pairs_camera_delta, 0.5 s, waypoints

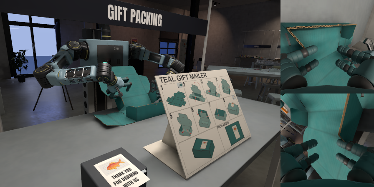R -98 -11 969, 29 37 88, -83 56 3, 37, tips 19 -27 111, 19 26 111, -19 27 111, -19 -27 111. L 88 18 967, -57 79 -22, -54 -56 -63, 38, tips 19 27 112, 19 -27 111, -19 -27 112, -19 27 111. Base. Camera 349, 3 -97 -26

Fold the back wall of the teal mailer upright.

R: position x=+32 y=+17 z=-29 rotation rx=-0.5 ry=+0.3 rz=-0.3 grip=+1 thumb thumb_x=+0 thumb_y=+0 thumb_z=+0 index index_x=+0 index_y=+1 index_z=+0 middle middle_x=+0 middle_y=+0 middle_z=+0 ring ring_x=+0 ring_y=-1 ring_z=+0 | L: position x=+0 y=+10 z=+1 rotation rx=+0.1 ry=-0.2 rz=+1.8 grip=+12 thumb thumb_x=+0 thumb_y=-1 thumb_z=+0 index index_x=+0 index_y=-23 index_z=+5 middle middle_x=+0 middle_y=+0 middle_z=+0 ring ring_x=+0 ring_y=+1 ring_z=+0 | base forward=+0 left=+0 turn_left=+0.0
